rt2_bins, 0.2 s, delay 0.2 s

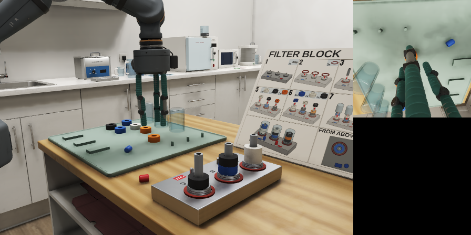R 535 -20 74, 0 -1 -100, -77 -64 1, 48. Base. Camera 40 -687 267, 64 74 -22, 75 -66 -2

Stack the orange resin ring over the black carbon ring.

0 128 128 127 128 128 128 159 128 128 128
